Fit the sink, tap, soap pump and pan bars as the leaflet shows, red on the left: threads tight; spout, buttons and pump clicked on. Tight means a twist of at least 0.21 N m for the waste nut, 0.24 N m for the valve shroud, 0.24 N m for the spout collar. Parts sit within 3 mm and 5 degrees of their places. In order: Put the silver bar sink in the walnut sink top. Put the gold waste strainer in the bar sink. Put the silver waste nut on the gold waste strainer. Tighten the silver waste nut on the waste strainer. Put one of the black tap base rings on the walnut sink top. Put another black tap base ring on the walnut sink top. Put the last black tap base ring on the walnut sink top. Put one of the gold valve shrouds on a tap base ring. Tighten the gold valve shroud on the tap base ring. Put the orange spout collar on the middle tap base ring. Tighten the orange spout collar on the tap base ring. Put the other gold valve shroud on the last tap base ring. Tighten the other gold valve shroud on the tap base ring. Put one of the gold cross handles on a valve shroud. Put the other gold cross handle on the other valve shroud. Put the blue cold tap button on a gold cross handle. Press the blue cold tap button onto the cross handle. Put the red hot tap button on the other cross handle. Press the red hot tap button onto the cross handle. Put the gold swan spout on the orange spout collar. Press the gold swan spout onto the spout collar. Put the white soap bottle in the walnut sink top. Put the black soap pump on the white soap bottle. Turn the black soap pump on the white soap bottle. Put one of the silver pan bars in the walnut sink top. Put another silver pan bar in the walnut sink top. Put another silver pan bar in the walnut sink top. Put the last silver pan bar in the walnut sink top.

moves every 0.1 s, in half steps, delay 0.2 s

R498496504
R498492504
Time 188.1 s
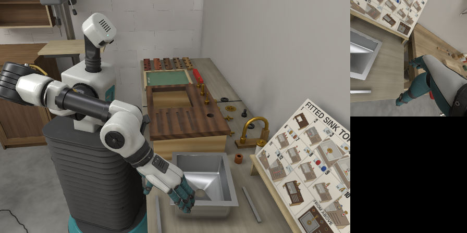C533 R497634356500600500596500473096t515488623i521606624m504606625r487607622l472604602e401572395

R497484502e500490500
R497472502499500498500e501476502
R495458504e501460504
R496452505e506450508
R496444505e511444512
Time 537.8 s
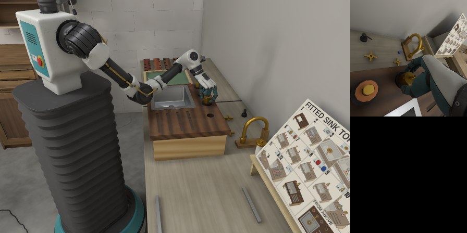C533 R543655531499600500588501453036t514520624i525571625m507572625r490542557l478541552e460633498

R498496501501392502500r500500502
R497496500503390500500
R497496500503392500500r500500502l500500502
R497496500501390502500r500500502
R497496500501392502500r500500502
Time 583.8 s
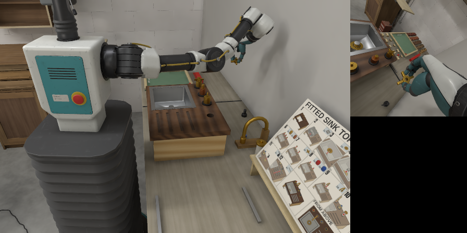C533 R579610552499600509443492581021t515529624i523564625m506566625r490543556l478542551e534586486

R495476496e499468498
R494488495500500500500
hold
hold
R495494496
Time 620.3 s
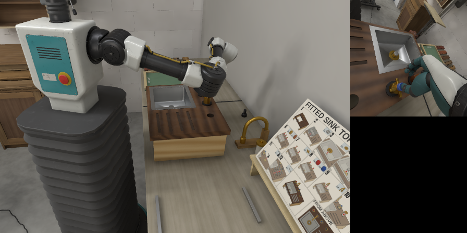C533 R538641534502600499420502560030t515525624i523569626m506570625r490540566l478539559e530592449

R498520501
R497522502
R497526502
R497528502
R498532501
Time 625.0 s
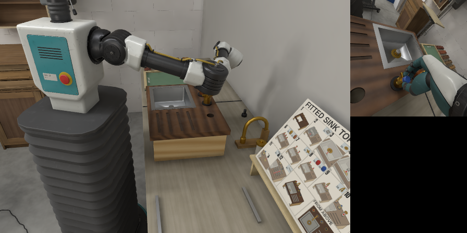C533 R542645531498600501420498561014t515529624i524557625m506559625r490541557l478541552e531589447

Ri498490497
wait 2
R497490500t501510497i499495498m500496498
R497488500t500501500i500500499m500501500
R497484500t500498500i500502500m500502500
R497478502t500496500i500504500m500504500
R500472510500502500500t500496500i500509500m500507500r500499502l500499501
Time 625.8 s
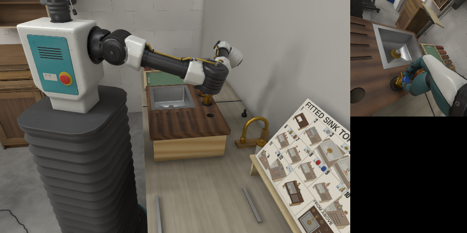C533 R542644531498600501420498561015t515528624i524558626m507560625r490543556l478542551e531588447

R503470520t500499500r500498506l501497503
R511476544500506500500t500501500r500499504l500499504
R515482569500508500500t500502500m500501500r500497504l500499503
R517488592500510500500t500502500r500498504l500501504
R518488607499512498500l501499504
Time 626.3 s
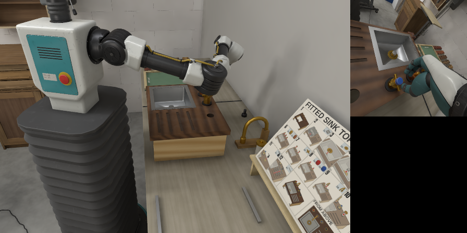C533 R543638535498600501421498562027t515525625i524567626m507567625r490542560l478540554e530593451

R504484612499516498500l501499504
R480478610499522498500r500500502
R450474580500526497500
R423474534500526497500r500501501
R418480494500522497500
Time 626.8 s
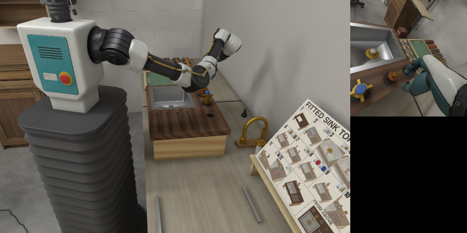C533 R546635560498600501430498571025t515527625i524567626m507567625r490539565l479539559e518606484

R430486480500516500500
R454490485500510500500
R476494495
hold
hold
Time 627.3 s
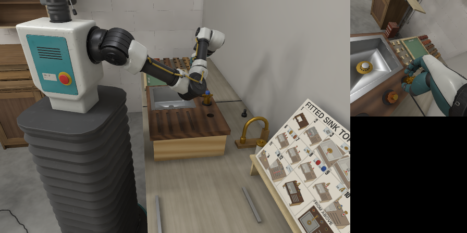C533 R530631562499600501442499582025t515527625i524567626m507567625r490540566l479539560e517613477

R497498500
hold
hold
R498496497
R499496496
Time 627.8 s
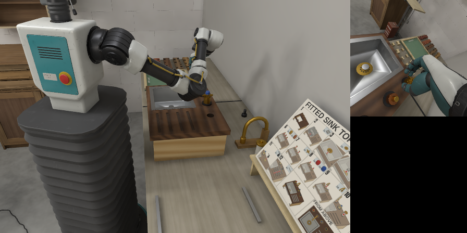C533 R529631563499600501443499582025t515527625i524567626m507567625r490540566l479539560e517613476

hold
hold
hold
B502501499
B507504497
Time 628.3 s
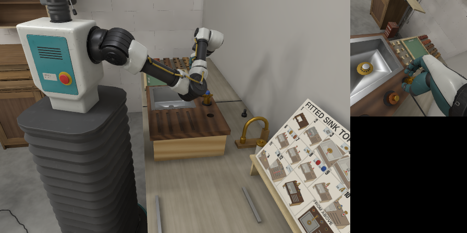C533 R529631562499600501443499582025t515527625i524567626m507567625r490540566l479539560e517613476

B515508494
B523513490
B531517486
B537521483
B541523482
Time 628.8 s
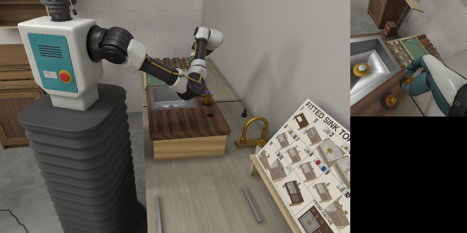C533 R529631566499600501445499583025t515527625i524567626m507567625r490540566l479539560e515613480

B545525481
B546525480
B546525479
B543523480
B540522482
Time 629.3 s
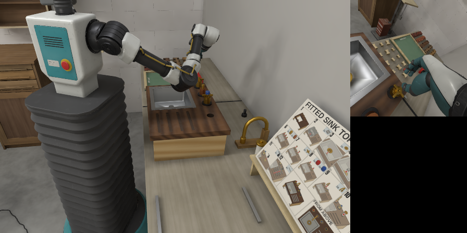C533 R529631584499600501451499587025t515527625i524567626m507567625r490540566l479539560e510613497

B535520485
R496496495 B529516487
B522512490
B514508494
hold
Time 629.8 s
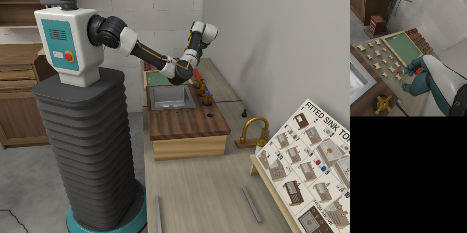C533 R530631598499600501456499590025t515527625i524567626m507567625r490540566l479539560e506613513

hold
hold
hold
hold
hold
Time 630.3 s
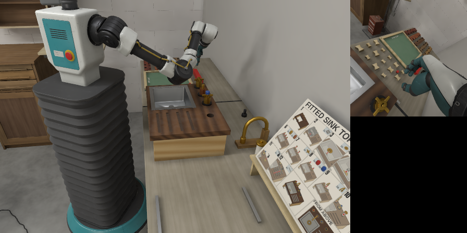C533 R531631598499600501457499590025t515527625i524567626m507567625r490540566l479539560e505613515

hold
hold
hold
R494516512500504500500t500496500i500503500m500503500
R492542529500508500500
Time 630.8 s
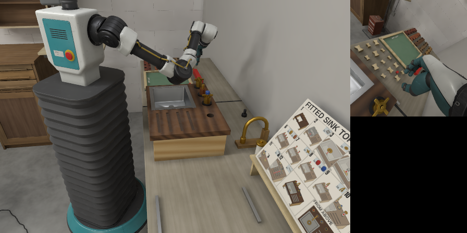C533 R530631600499600501457499590025t515527625i524567626m507567625r490540566l479539560e505613516

R487572550500512500500t500497500
R487592562499516498500
R484606572499518498500
R484608572500520497500
R484610572500520497500
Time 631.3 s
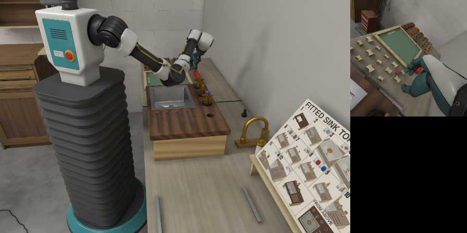C533 R529647609499600500465499594032t515523625i524570626m507570625r490540566l479539560e497621525

R484610572500520497500
R485604569500518497500
R487596565500518497500
R489574551500514497500
R491552534502510499500
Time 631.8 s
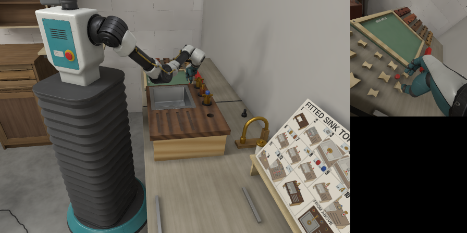C533 R525674627499600500480500598032t515523625i524570626m507570625r490540566l479539560e482626542

R495524516502506499500
R498506504
hold
hold
hold
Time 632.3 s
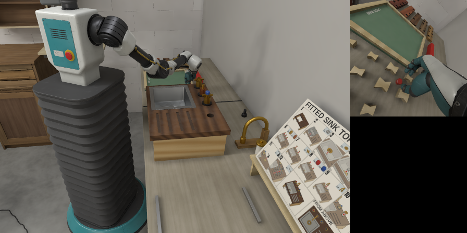C533 R524684634499600500486500599032t515523625i524570626m507570625r490540566l479539560e478623551

hold
hold
R498496501
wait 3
R496510498
R496524498
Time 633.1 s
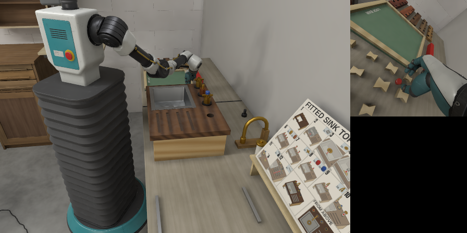C533 R524684634500600500487500599032t515523625i524570626m507570625r490540566l479539560e478623551

R496532498
R497530500
R497528500
R496528498
R496524498
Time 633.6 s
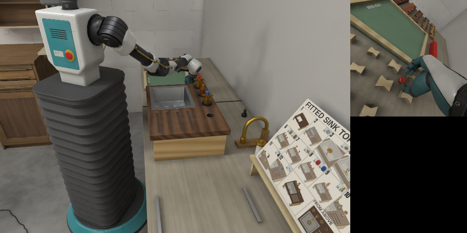C533 R524691634500600500486500599032t515523625i524570626m507570625r490540566l479539560e478621553

R496518498
R497510500
Rm499500500
R498496497
hold
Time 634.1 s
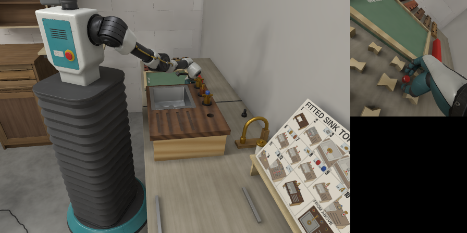C533 R524696634500600500486500599032t515523625i524570626m507570625r490540566l479539560e479617558

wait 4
Rm500500499
R498494497
hold
hold
Rm500499500
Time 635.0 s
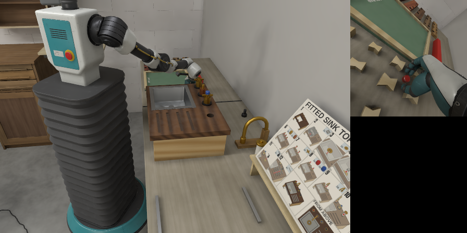C533 R524696634500600500486500599032t515523625i524570626m506571625r490540566l479539560e479617557

hold
Rt500506500i500494500m500496500
Rm500495500
Rt500506500i500494500m500495500
Rt500505500i500494500m500495500
Rt500504500i500494500m500495500
Rt500505500i500494500m500494500
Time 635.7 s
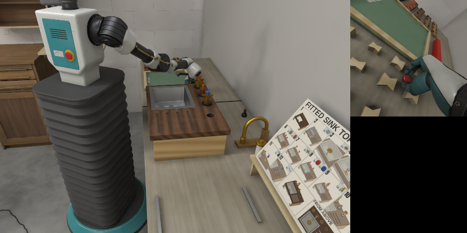C533 R524696634500600500486500599022t515529625i524564626m507568625r490540566l479539560e479617557

Rt500500499i499499499m500494499
Ri499500499m500494499
Rt501507498i499495499m499498499
Rt502515496i499491498m499497498r500500498l500501498
R496494498t502517496i499491498m499496498r500500497l501500497
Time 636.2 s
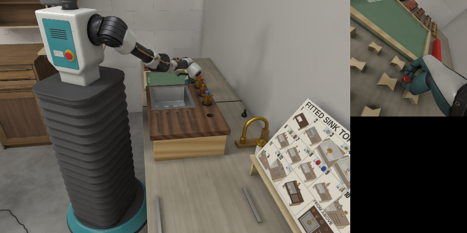C533 R524696634500600500486500599017t514529625i524561626m507562626r490540566l479539560e479617557

Rt502517495i498491497m500494497r500500497l501500497
Rt502518495i498490497m500493497r500500497l501501497
Rt501514496i498491497m500494498r500500497l501500497
Rr500500497l500500498
Rt502514496r500500497l500500498
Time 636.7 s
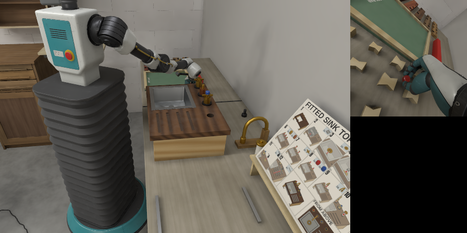C533 R524696633500600500486500599014t514532624i524560626m507562625r490540562l479539556e479617557

Rr500501497l500500498
hold
Rl500501498
R497488500r499501499l500501499
R496474498
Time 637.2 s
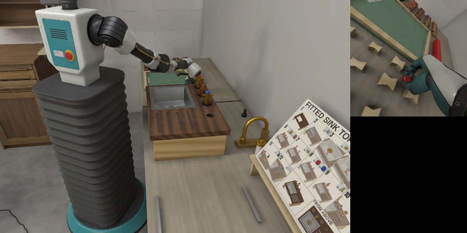C533 R524696634500600500486500599014t514532624i524560626m507562626r490541558l479539552e479617557

R502450496500498500500r500501499l500501499
R511426492500494500500
R532404486500484500500
R557394477500470500500t503515496r499501499l500501500
R575390463500460500500t503516495i498490497m499493497
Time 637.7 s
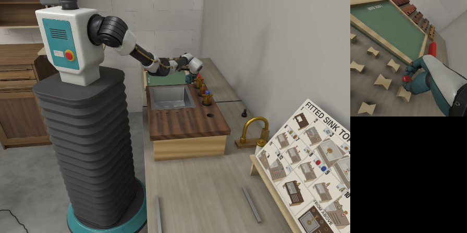C533 R526686633500600500484500599014t514532624i524560626m507562626r490542556l478541551e479621553

R575390446500454500500t503518494i498489496m499492496
R557394427500454500500t503519494
R534398409500456500500
R513410398498460501500
R493424395498466501500
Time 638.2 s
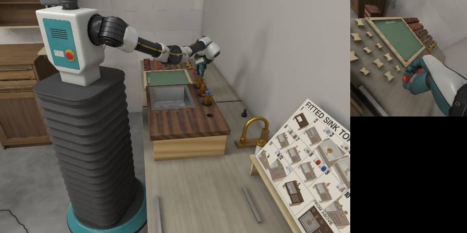C533 R542661621500600500451500587013t514532624i524559626m506562625r489543556l478542551e494605553

R482436396500470503500
R470440390498472501500
R466438385498472501500
R465444394498474501500
R471456412500480503500
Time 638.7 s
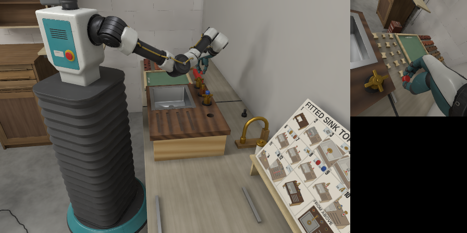C533 R541644596501600500429500571013t514532624i524559626m506561625r489543556l478542551e503610530

R478488444500488503500
R485518471500494503500
R490524490t503516495i498491497m500494498
R496512498t503514496i498492497m500495498
R498500501498500501500
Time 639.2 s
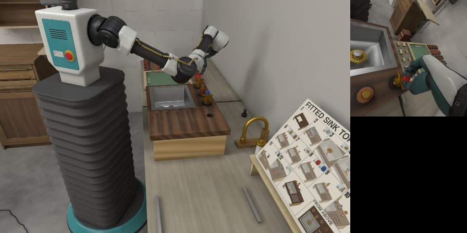C533 R536640580500600500420500561013t514532624i524559626m506561625r489543556l478542551e509607507

hold
hold
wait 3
R496498501
hold
hold
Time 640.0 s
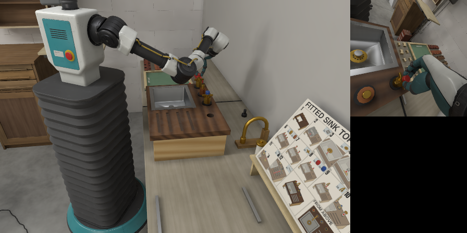C533 R536641580499600499420500561014t514532625i524559626m506562625r489543556l478542551e509607508

hold
R497498500
R499502498
R499506498
R499508498
R497508500
R497508500
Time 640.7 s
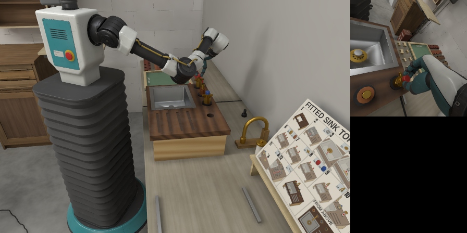C533 R536642580499600499420500561014t514532625i524559626m506562625r489543556l478542551e509608508

R497506500
R497502500
Rt502515495i498491497
Rt502517495i498490497m500494498
Rt502518494i498489496m500493497
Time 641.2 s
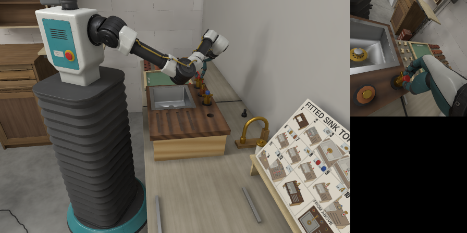C533 R536644580499600499420500561014t514532625i524559626m506562625r489543556l478542551e508609508

Rt502515495i498491497m500494498
Rt501506499i499497499m500498499
Rt500499500i500501500m500501500
Rt500497500i500503500m500503500
Rt501495500i500505500m500505500
Rt501492500i500511500m500509500r500499502l500500502
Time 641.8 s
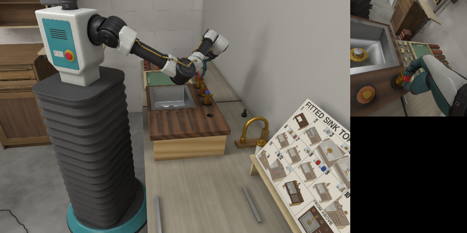C533 R536644580499600500420500561016t514530625i525561626m507563625r489543556l478542551e508609508

Rt501495500i499508500m500505500r500498506l501498505
Ri499504500m500501500r500499505l501497505
Rl501498505
Rt500501500r501498503l500500503
Rr501498503l500500502
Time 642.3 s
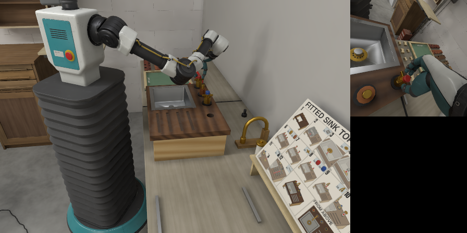C533 R536644580499600499420500561031t515524625i524570626m507570625r490541561l478540556e508609508

Rr500499503l500500502
hold
R497490500l501500501
R496482501502500499500r500501501
R491476504
R483474508
